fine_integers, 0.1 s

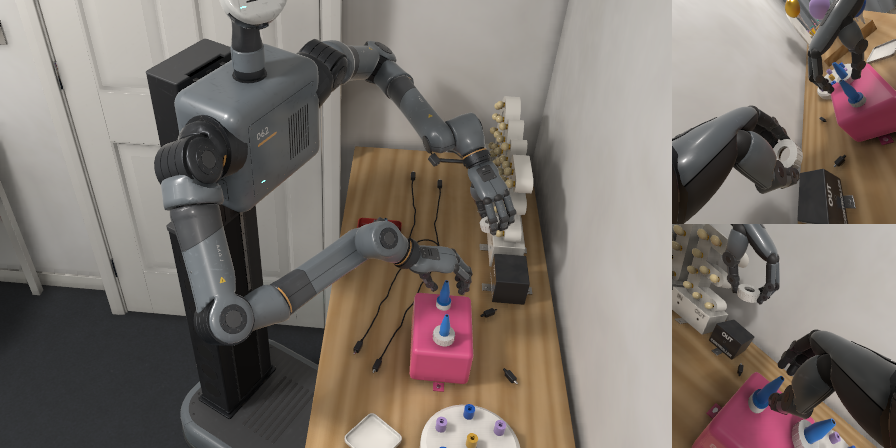R 489 88 182, 21 20 -96, 77 57 29, 38, tips 17 19 123, 26 74 124, 6 74 125, -15 74 121. L 501 280 224, 31 -2 -95, -75 61 -25, 36, tips 17 -21 124, 26 -74 125, 6 -72 123, -14 -68 121. Base. Camera 890 -936 1284, -42 63 -66, 83 56 0
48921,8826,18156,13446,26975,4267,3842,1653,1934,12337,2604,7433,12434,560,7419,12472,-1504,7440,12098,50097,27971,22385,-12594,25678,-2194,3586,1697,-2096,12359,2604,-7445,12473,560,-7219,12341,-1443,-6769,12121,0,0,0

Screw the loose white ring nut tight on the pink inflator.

48940,8113,21353,13559,26907,4257,4161,1653,1634,12337,2604,7733,12434,560,7719,12472,-1504,7740,12098,50080,27846,22380,-12595,25678,-2193,2110,2017,-4441,11760,2505,-5866,12098,560,-6579,12175,-1478,-6761,12124,2,1,2
